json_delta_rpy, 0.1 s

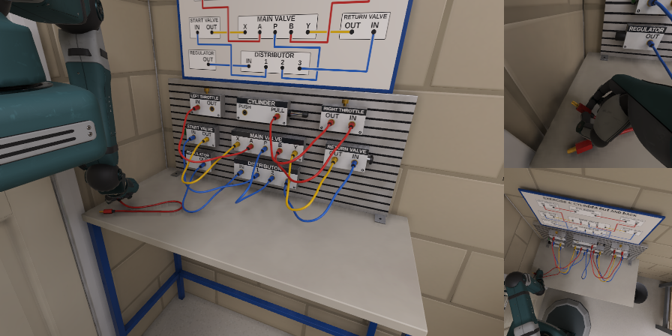R 406 334 21, -4 62 -78, 100 -4 -8, 1, tips 19 36 106, 19 58 107, 7 45 63. Camera -59 -391 466, 81 42 -39, 47 -88 2

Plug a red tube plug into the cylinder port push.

{"arm": {"position": {"x": 8.1, "y": -6.5, "z": 15.2}, "rotation": {"roll": 0.3, "pitch": 2.3, "yaw": -2.9}, "grip": 0.00, "thumb": {"thumb_x": 0.0, "thumb_y": -3.1, "thumb_z": 1.0}, "index": {"index_x": 0.3, "index_y": 2.0, "index_z": 2.0}}}
